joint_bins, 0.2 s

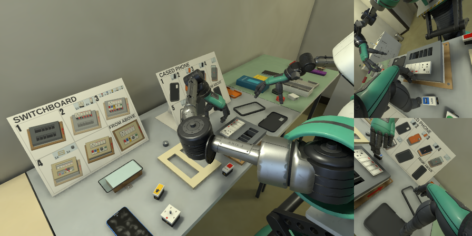R joints 128 84 -115 130 75 -56 31, 470 -248 124, 0 0 -100, 94 34 0, 96, tips 15 -12 123, 21 106 124, 4 106 125, -13 107 122, -28 104 102. L joints 89 25 -74 70 112 -89 -92, 541 35 89, 11 -8 -99, 69 73 2, 47, tips 15 -16 124, 24 -78 125, 6 -78 125, -10 -40 66, -22 -39 59. Torso joints 180. Camera 17 612 633, 67 -47 -58, -59 -81 -2

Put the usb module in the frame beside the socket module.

128 128 128 128 128 128 128 255 128 128 128 128 128 128 128 128 128 128 128 128 128 128 128 130 107 128 79 126 94 56 126 128 128 128 128 128 128 128 128 128 128 128 128 128 128 128 128
